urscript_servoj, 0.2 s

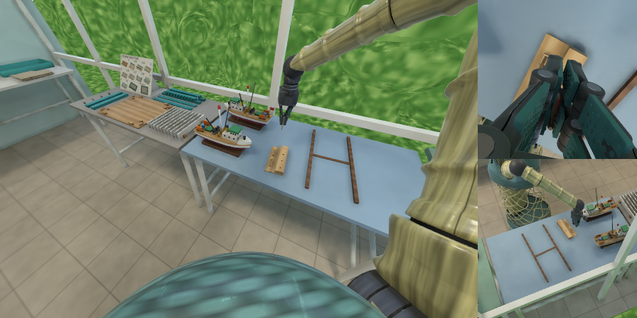R joints 143 26 13 94 -34 -58 34, 780 -343 990, -2 0 -100, -30 -95 1, 4. Torso joints 556. Base. Camera 130 -14 1408, 70 -12 -71, -16 -99 0
servoj([2.5035, 0.4501, 0.2283, 1.6451, -0.6015, -1.0045, 0.5884])
rq_move(247)
set_torso([0.556])
set_base([0.000, 0.000, 0.0000])

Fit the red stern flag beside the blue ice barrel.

servoj([2.4967, 0.4139, 0.2897, 1.5960, -0.5790, -1.0630, 0.5202])
rq_move(255)
set_base([0.000, 0.000, -0.0002])
